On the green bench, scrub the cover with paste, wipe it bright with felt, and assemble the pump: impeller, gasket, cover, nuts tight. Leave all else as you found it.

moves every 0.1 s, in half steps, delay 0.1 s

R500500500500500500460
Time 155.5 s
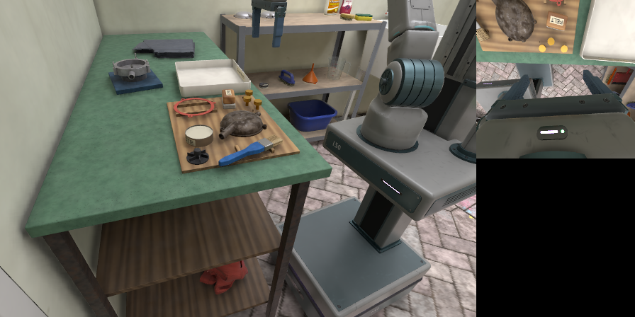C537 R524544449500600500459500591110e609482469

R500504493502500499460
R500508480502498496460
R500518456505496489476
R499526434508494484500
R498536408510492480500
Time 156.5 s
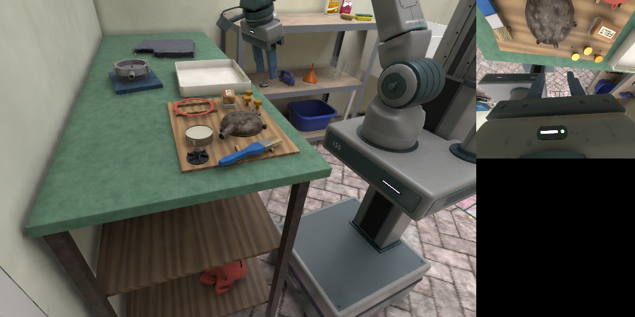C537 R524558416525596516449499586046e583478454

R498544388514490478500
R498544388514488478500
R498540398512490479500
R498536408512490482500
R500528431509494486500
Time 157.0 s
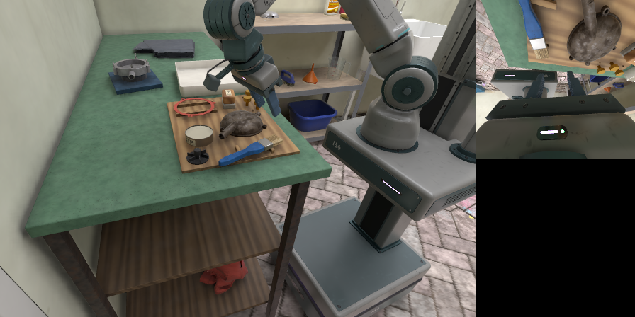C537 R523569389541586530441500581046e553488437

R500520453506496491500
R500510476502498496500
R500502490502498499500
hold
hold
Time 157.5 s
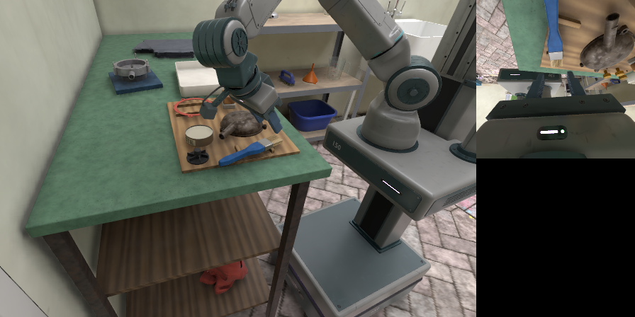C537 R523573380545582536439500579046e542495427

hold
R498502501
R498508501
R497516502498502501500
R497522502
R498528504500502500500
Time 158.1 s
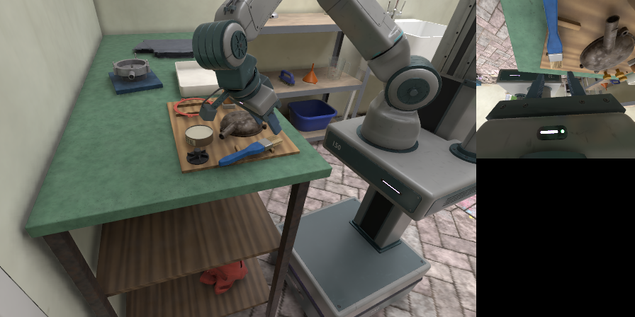C537 R523574380545582535439500579046e542496428

R497534502
R498536501
R500534500
R500532500
R500528500
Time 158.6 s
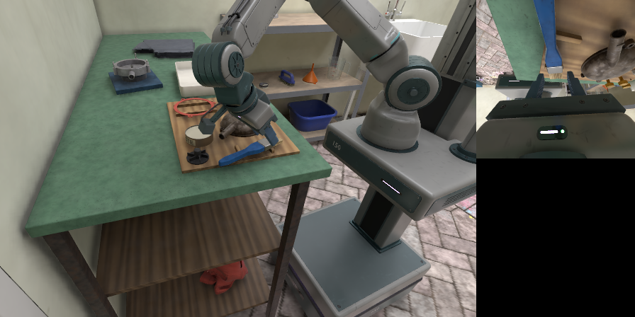C537 R522583381546582535440500580046e539500428

R500520500
R500512500
R500506500
hold
hold
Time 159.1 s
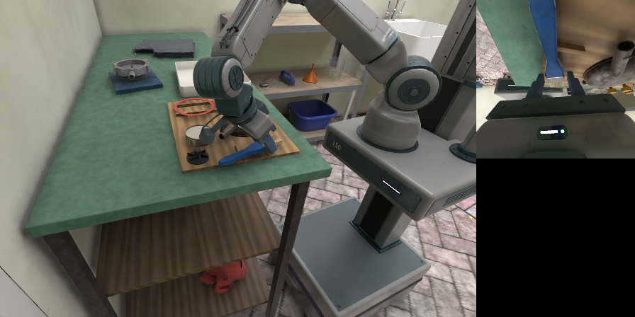C537 R522587381546582534440500580046e537503428

R500500500500500500460
R500500500500500500460
R500500500500500500466
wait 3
R500494500
R498488501497500502500
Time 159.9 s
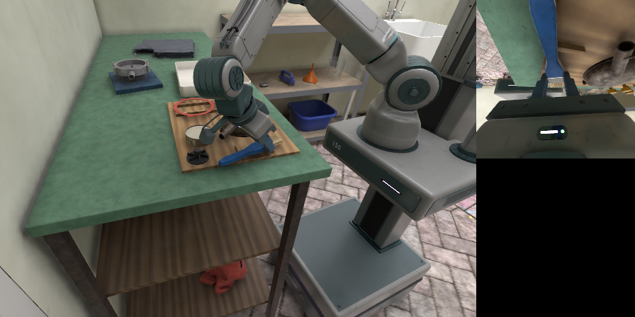C537 R522587380546582534440500580031e537503428

R494474502493500507500
R485462503489500515500
R471454504480500527500
R456454507473500537500
R437458511469500542500
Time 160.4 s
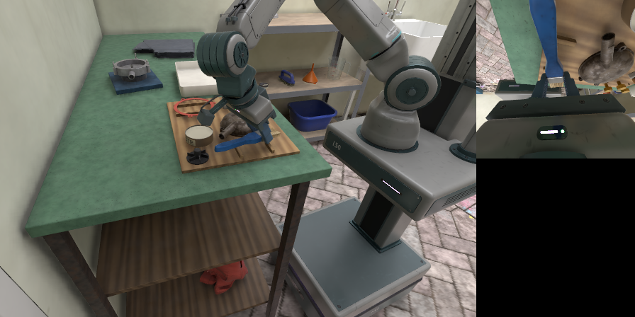C537 R519580381536589527440500580031e543496432

R421464513466500545500
R411474513464500546500
R409480514465500547500
R413488513465500547500
R419492514465500547500
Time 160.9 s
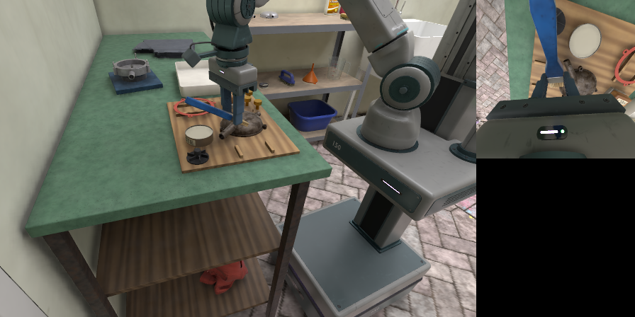C537 R499572384498600498440500580031e557490447

R427498518465500547500
R437502516467500543500
R452508512473500537500
R467512509477500529500
R484512505484500519500
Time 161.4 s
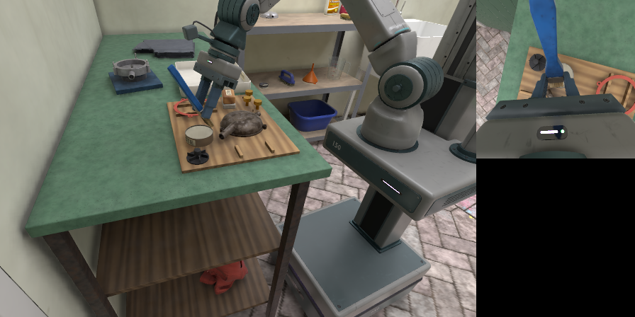C537 R482571388461588471440500580031e565493461

R492510503491500511500
R498506501
hold
hold
hold
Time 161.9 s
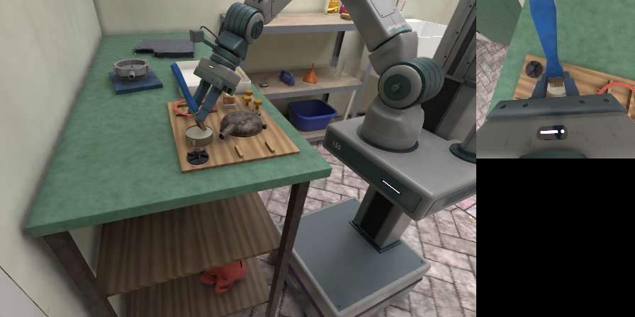C537 R479573388453581464440500580031e567493464

R500502500
R500506500
R500510500
R500512500
R500512500
R500510500
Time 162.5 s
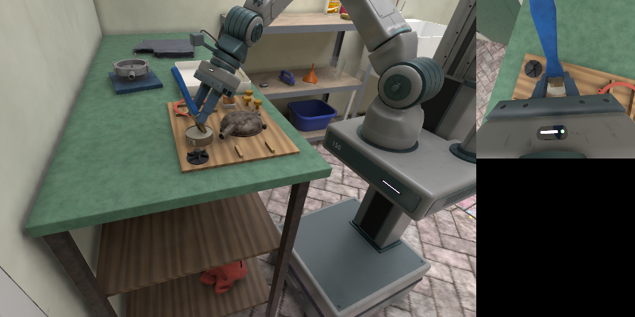C537 R479575388453581464440501580031e567493463

R500500500
hold
hold
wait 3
R500498500
R500490500
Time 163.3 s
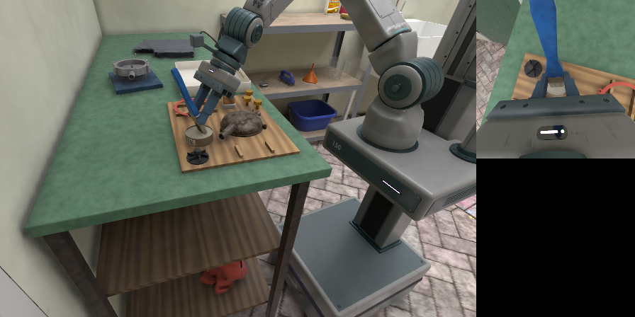C537 R479575388453581464440501580031e566493463

R502478503
R515470511
R531470522
R551480537
R568490550
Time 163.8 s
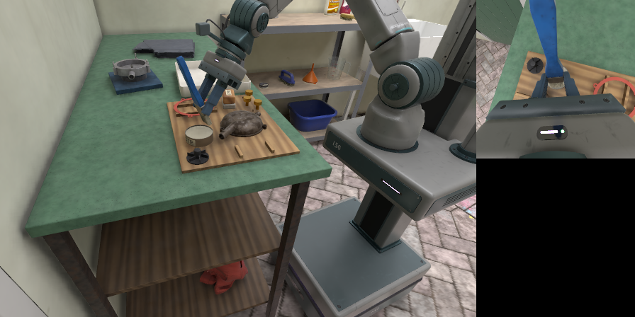C537 R484570391453581464440500580031e571492465

R577498555
R579502554e587506546
R568506547
R556508541
R539510526
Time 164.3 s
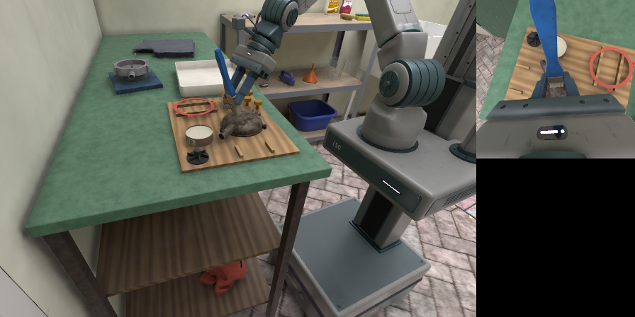C537 R502570405453581465440500580031e592491475

R523508515
R510506507
hold
hold
hold
R498506497
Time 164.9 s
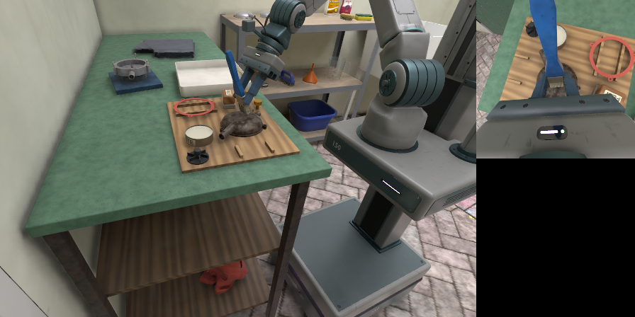C537 R506571408453581465440500580031e599492478

R494516492
R495520476
R503514453
R507510465
R498506511
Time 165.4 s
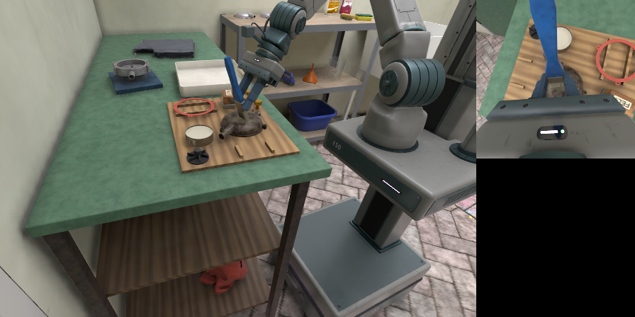C537 R506573402452581465440499580031e595488473

R492504557
R488506575
R493504542
R503504488
R510504446
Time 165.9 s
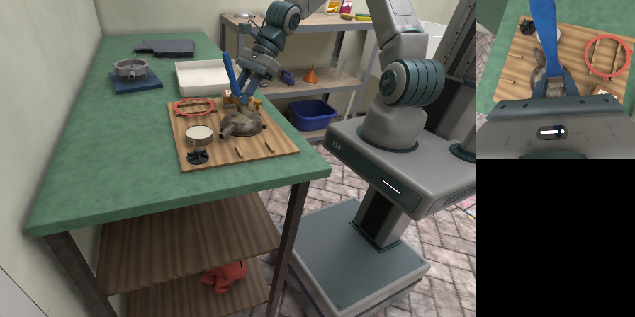C537 R504573412453580464440501580031e598495481

R513504426
R508504457
R498504511
R491504563
R485506592
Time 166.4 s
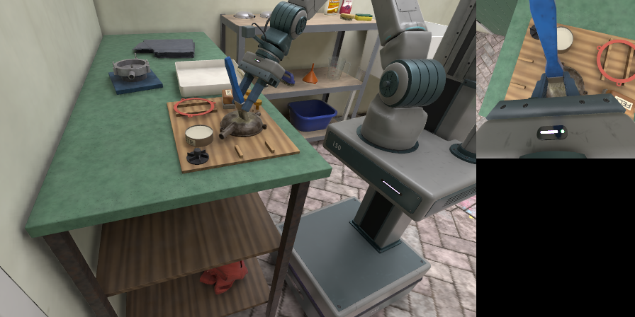C537 R506573404453581465440500580031e595487472

R474508583
R455510557
R444508511
R446502460
R473498426
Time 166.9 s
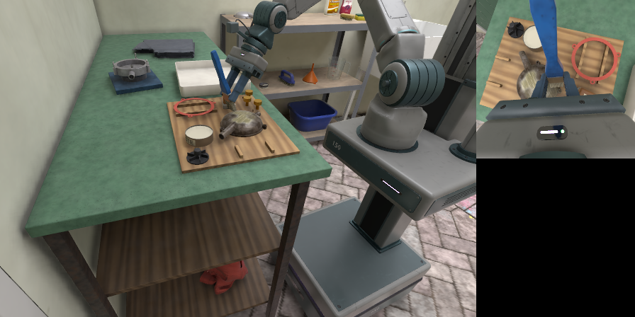C537 R496574417453581464440501580031e595500484

R511498413
R545500418
R564500424
R575502443
R587504474500500500500
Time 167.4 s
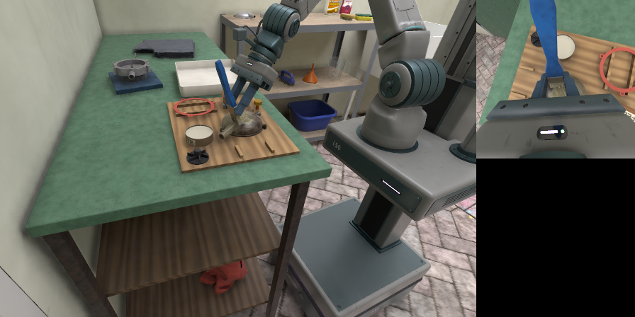C537 R503574396453581465440500580031e589485467

R581504513
R560504555
R520500582
R484502591
R453504586
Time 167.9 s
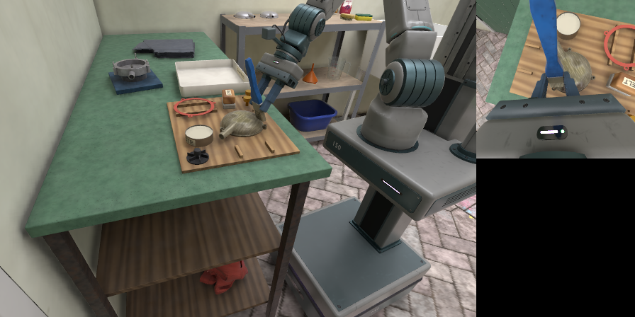C537 R517574406452581465440500580031e606484471

R437504577
R424506555
R410506523
R417504481
R437502444
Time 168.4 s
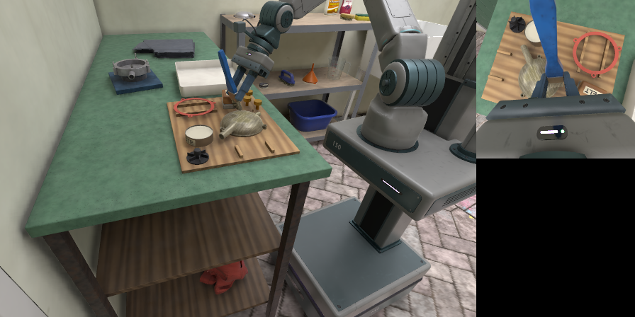C537 R499574419453581464440500580031e599499484

R476500419
R514500411
R549500418
R568500426
R577502449
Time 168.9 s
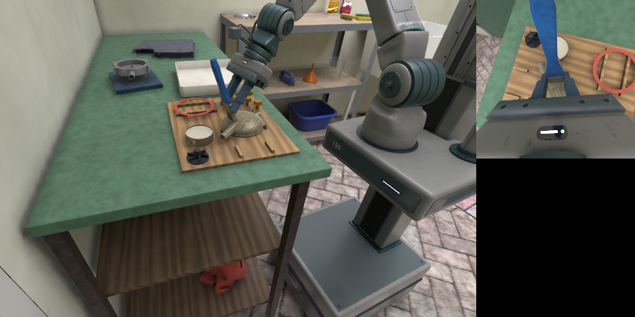C537 R500574400452581465440500580031e588487469

R585504478
R578504520
R555504559
R515502583
R478502590
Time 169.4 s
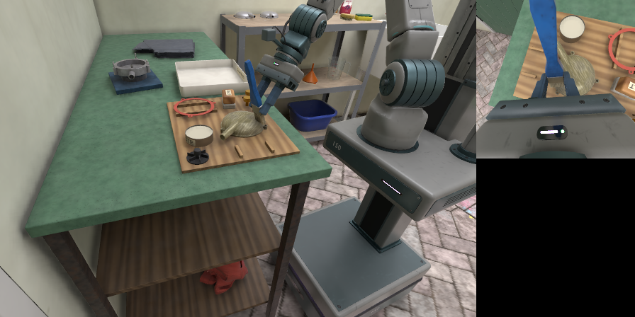C537 R518574402452581465440499580031e604481466

R449504584
R433504575
R423504551
R410506516
R420504474
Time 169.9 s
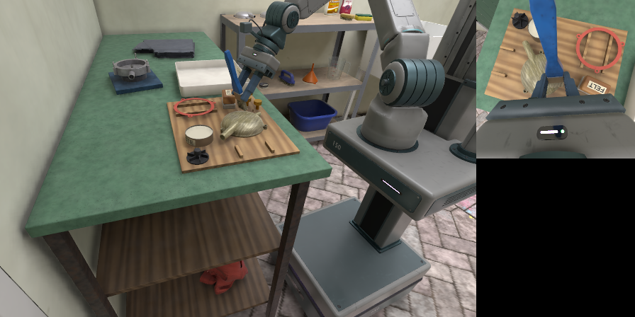C537 R503574420453581464440500580031e603497483

R444502437
R483500416
R522500410
R552502418
R568502431
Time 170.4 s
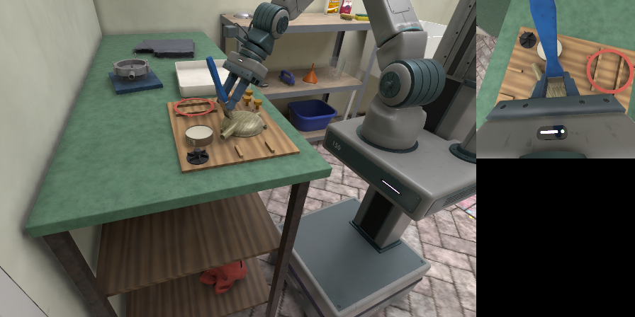C537 R497574403452581465440500580031e588489472

R580502454
R589504483
R576506524
R547504562
R510502586
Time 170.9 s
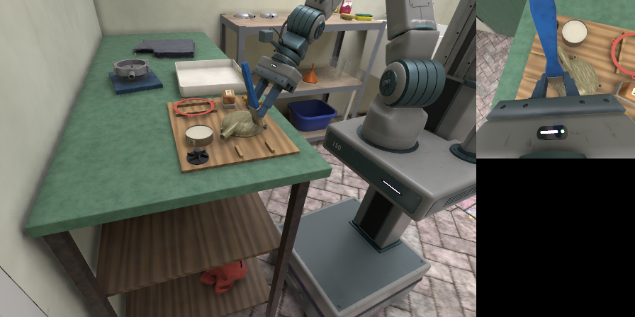C537 R516574398452581465440499580031e601478461

R476502589
R447504580
R432504569
R421504545
R411506510
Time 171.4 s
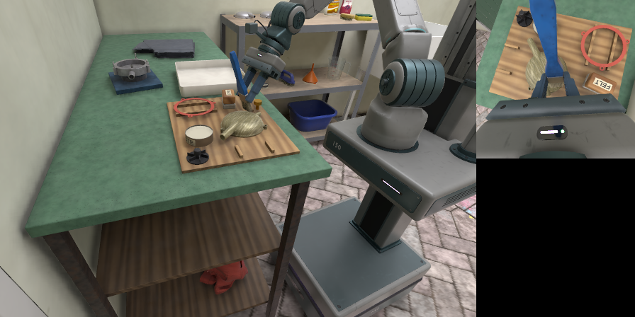C537 R507574419453581464440500580031e605495481

R422504467
R451500432
R491496413
R528498408
R556502420
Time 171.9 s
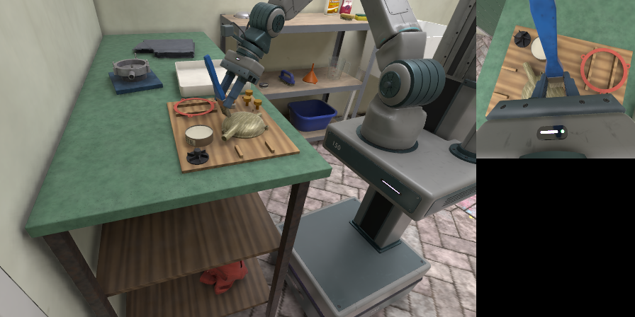C537 R495574406452581465440500580031e588491474

R572502433
R564504456
R538504477
hold
hold
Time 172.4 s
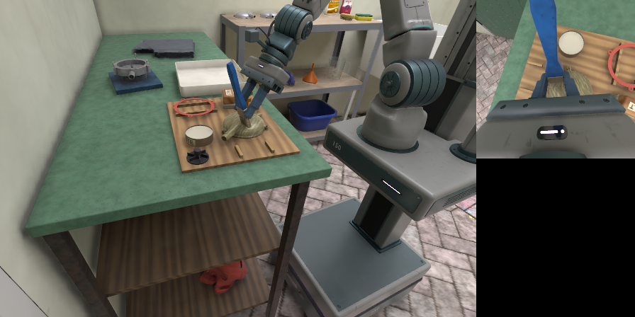C537 R507574394452580465440499580031e593478459

hold
R521506505
R557506513499500496500
R569506537
R546506568
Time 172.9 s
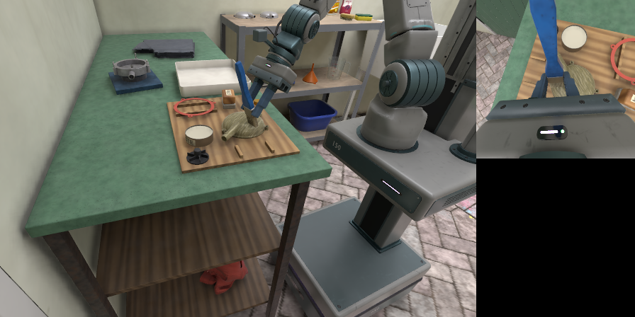C537 R514574396453581464440500580031e598478461

R505504585
R471502590
R446502579
R429504566
R421504537
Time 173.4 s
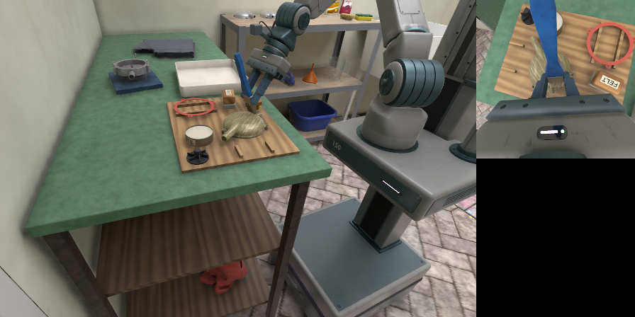C537 R510574416454581464440501580031e606492479

R414506500
R430504462
R461500429
R501498413
R535500408
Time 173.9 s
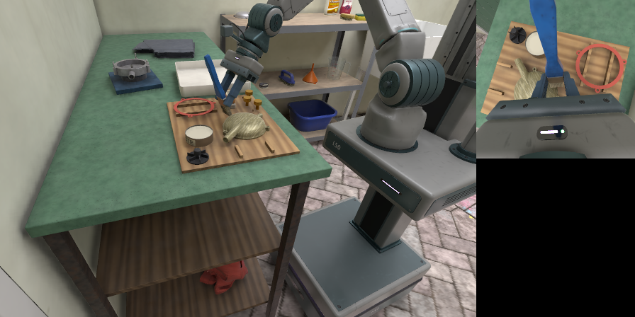C537 R494575410453581464440500580031e589494477

R559500421
R576500438
R587506467
R588506498
R571506537
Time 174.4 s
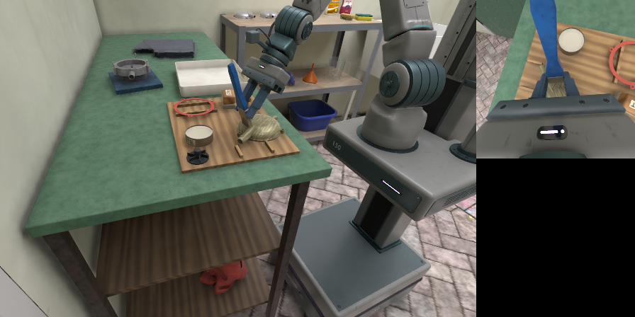C537 R510575395453581464440500580031e594478460

R539504571
R500504589
R468504589
R445504577
R427502563
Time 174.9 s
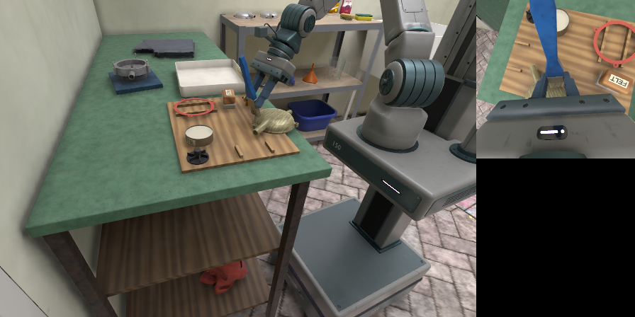C537 R513575413454581464440501580031e607489476

R419502534
R416504497
R434502456
R467500427
R507498414
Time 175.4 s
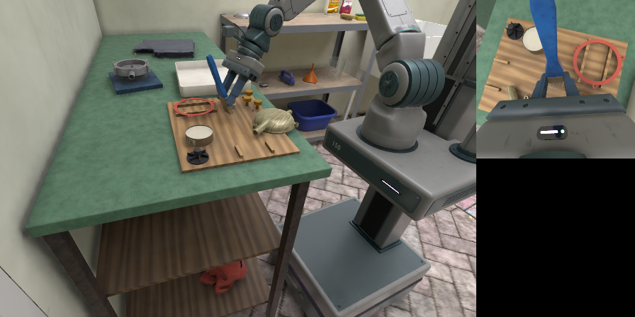C537 R494576414454581464440501580031e591495479

R537498411
R559500425
R577502442
R584504474
R584506506
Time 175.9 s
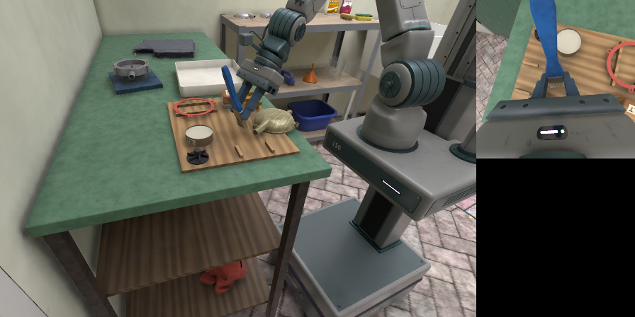C537 R507576395454581465440500580031e591479460

R562506544
R528504573
R490504589
R462504587
R439506573
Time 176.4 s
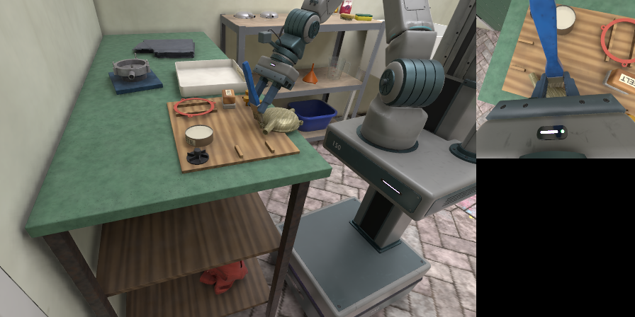C537 R516577410454581464440501580031e606485471

R425508557
R418508527
R417506488
R438504448
R474500423
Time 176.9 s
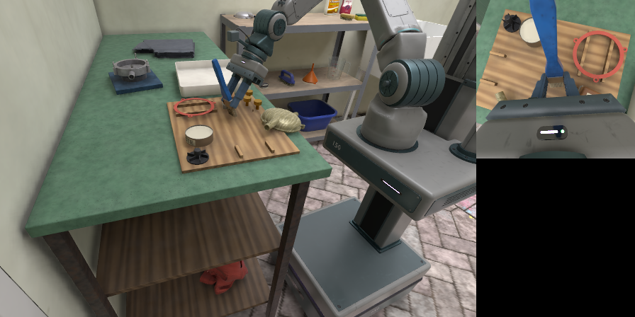C537 R496579417454581464440501580031e594496480

R514498413
R541498414
R561500427
R576502445
R584504479
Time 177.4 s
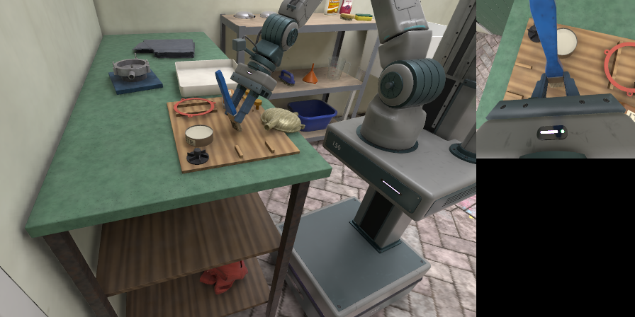C537 R504580397454581465440500580031e587481461

R582506515
R559506551
R522504578
R484504588
R457506588
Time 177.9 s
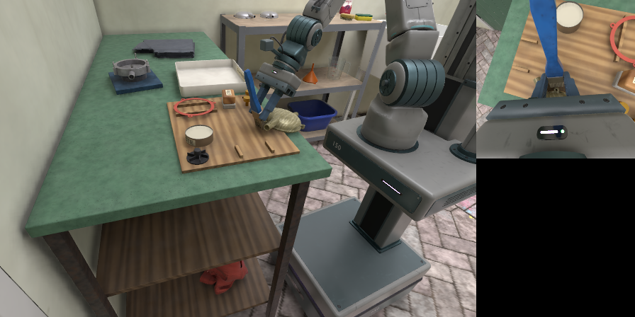C537 R517581406454581464440501580031e602480464

R438506572
R423508553
R415510522
R416508482
R437504444
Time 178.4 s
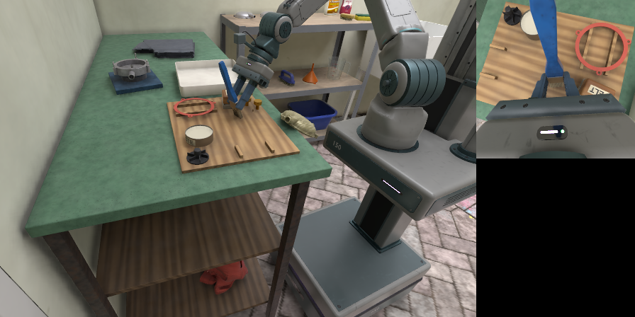C537 R500581419454581464440501580031e597496481

R475502417
R515500408
R543500410
R563500423
R579500445
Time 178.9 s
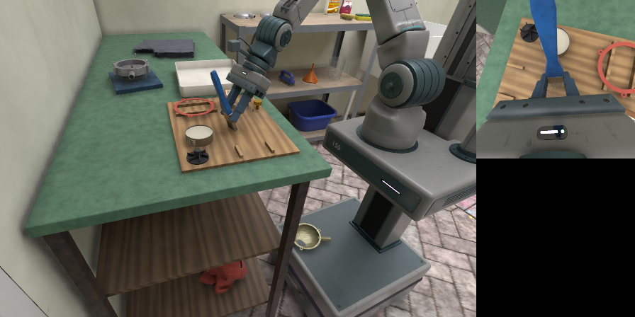C537 R500581400454581465440500580031e585484464

R585502481
R580504521
R554504557
R517504582
R477502571
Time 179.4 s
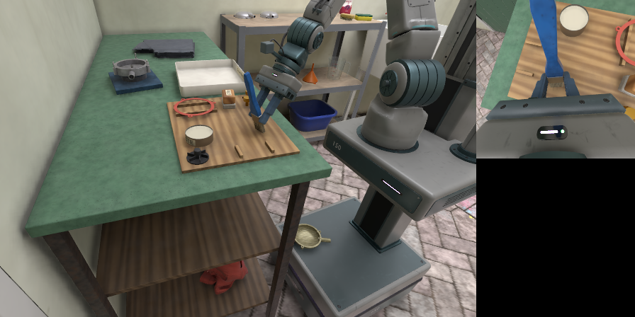C537 R518581402453581464440500580031e599476458

R448502537
R429502494
R420502464
R434504459
R464504474
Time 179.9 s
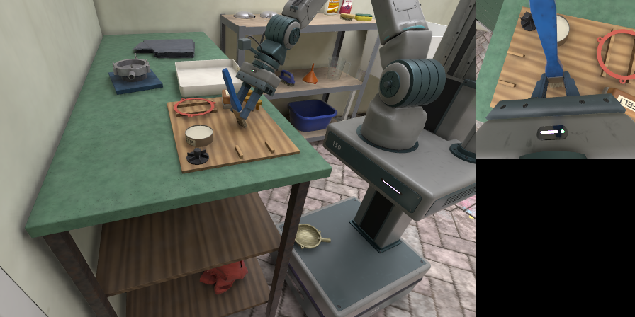C537 R503581405454581464440501580031e592485468

hold
hold
R500492497502500499500
R503480493502500496500
R507460490507500490500
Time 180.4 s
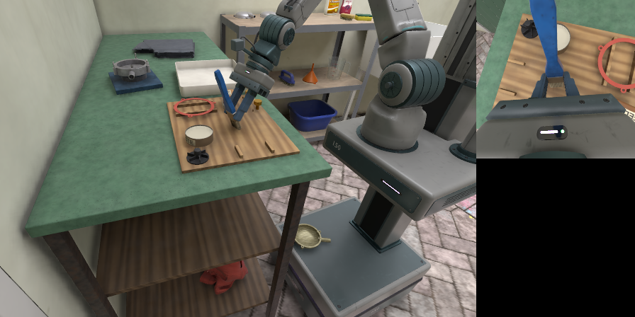C537 R501580402454582465440500580031e587484465

R514450485513500483500
R518454474520500473500
R525466467527500463500
R528482460533500454500
R534496458538500450500
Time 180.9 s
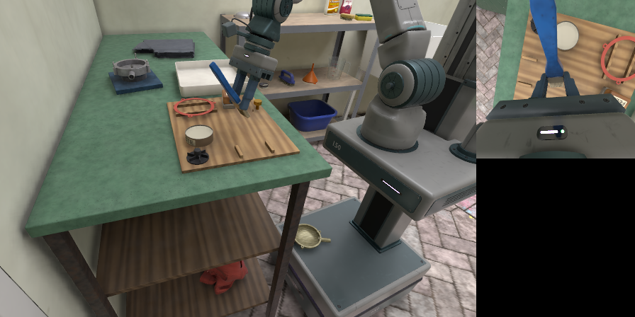C537 R506570397474595481440500580031e585481460

R536508457539500447500
R538516460539500447500
R539522462539500447500
R542526462540500449500
R539532465536500454500
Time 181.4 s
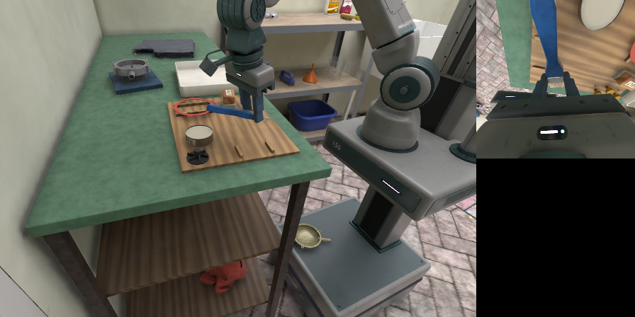C537 R515573387520597514440501580031e561483440

R533536471531498461500
R525540480522498472500
R517540485514500482500
R510536493506500491500
R505530496502500496500
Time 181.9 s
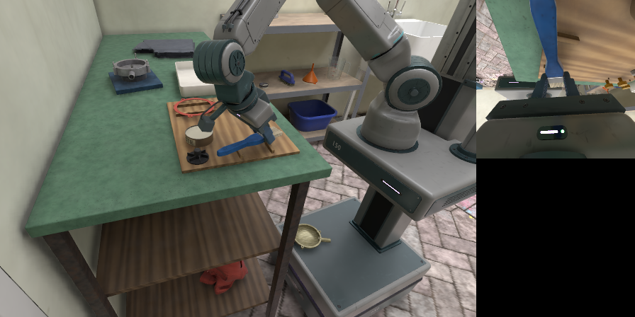C537 R522584381545583534440500580031e540498426

R502520499
R500510500
R500504500
hold
hold
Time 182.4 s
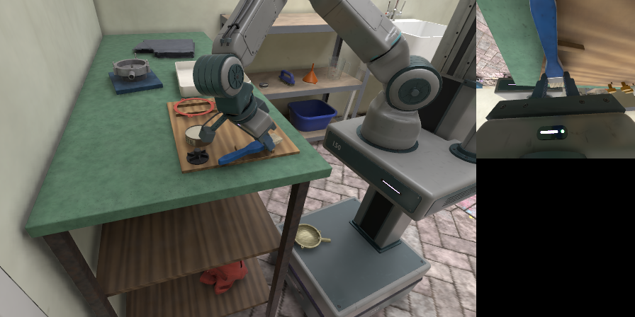C537 R522587380545582534440500580031e539499425

hold
R500500500
R500502500500500500514
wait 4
R500494500
R500484500
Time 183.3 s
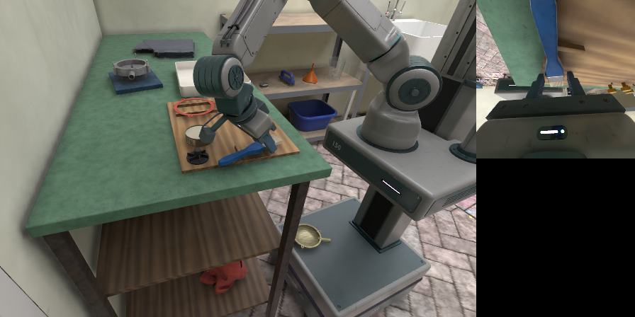C537 R522587380545582534440500580045e539500425

R502470503
R506458508500502500500
R515452521498504501500
R527452537498506501500
R544456557498510501500
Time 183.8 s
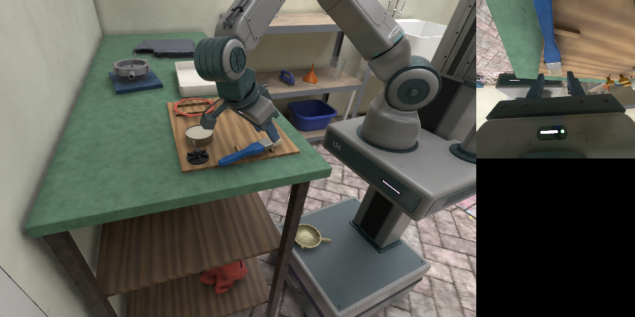C537 R523579382545583533441500581045e543495428

R554462572498512504500
R563466583498512504500e602434545
R565468586498512504500e612436535
R564468585497514502500e619442525
R563468583497514502500e621448514
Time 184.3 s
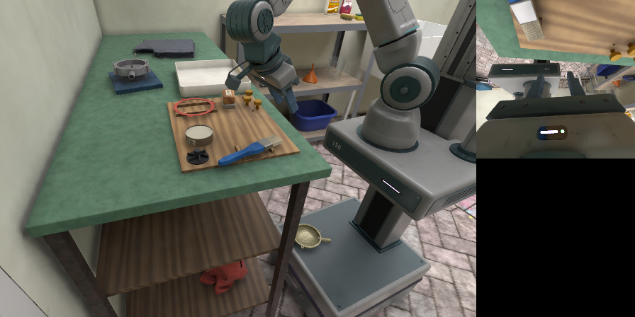C537 R537569401545585528449500586045e566479439

R558470577498512504500
R548474566500510503500
R535482549498508501500
R521490532500506500500
R511494515
